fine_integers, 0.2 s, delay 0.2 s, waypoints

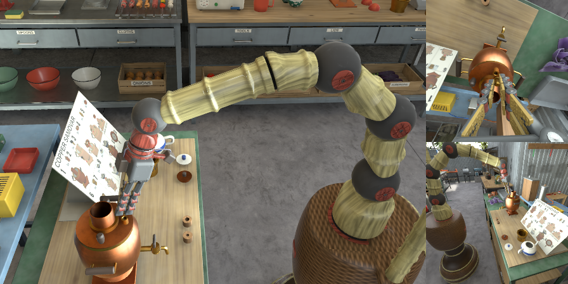R 720 167 314, 29 17 -94, -49 87 1, 12. Camera 458 771 1072, 4 -76 -65, -100 -8 3
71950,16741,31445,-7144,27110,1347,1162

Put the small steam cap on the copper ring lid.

71969,16541,30445,-7202,27102,1363,41
